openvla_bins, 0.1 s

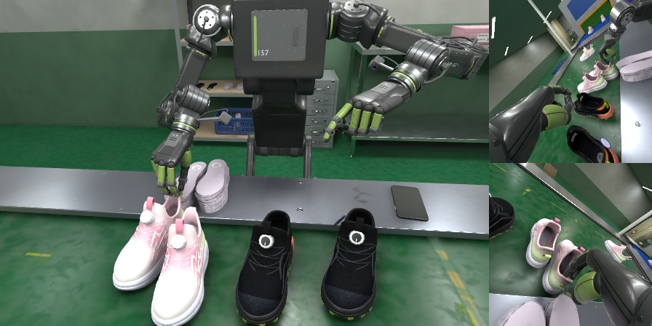R -163 63 794, -2 92 39, -46 34 -82, 12, tips 15 34 123, 23 60 125, 6 63 124, -10 41 61, -22 40 55. L 225 -42 680, -24 92 31, 85 5 53, 0, tips 33 -78 95, 29 -110 122, 5 -40 64, -10 -38 59, -22 -38 54. Camera 513, -3 -89 -46

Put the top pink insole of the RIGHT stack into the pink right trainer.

127 128 128 128 126 128 27 128 128 128 128 128 128 128 128 128 128 128 128 128 128 128 128 128 128 128 128 128 0 128 128 128 128 128 128 128 128 128 128 128 128 128 128 128
